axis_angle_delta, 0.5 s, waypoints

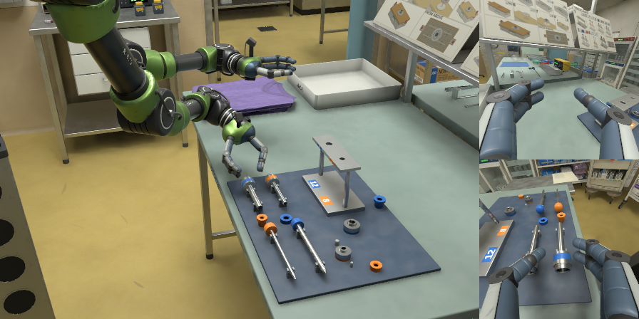R 481 -79 76, -24 -83 -50, -96 28 0, 41, tips 0 -30 145, 12 29 147, -12 29 147. L 733 103 242, 72 -70 0, -70 -72 0, 45, tips 0 32 145, 12 -31 146, -12 -31 146. Base. Camera -81 -1025 735, 43 75 -50, 86 -51 -2

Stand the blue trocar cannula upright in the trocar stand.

right position: -0.3 -0.1 -3.7; rotation: 0.46 -0.44 -0.77 0.5; gripper: 3.6; thumb: 0.0 0.4 0.0; index: 0.0 -0.4 0.0; middle: 0.0 -0.4 0.0
left position: 0.0 0.0 0.0; gripper: 4.6; thumb: 0.0 -0.1 0.0; index: 0.0 0.0 0.0; middle: 0.0 0.0 0.0
base: 0.0 0.0 0.0
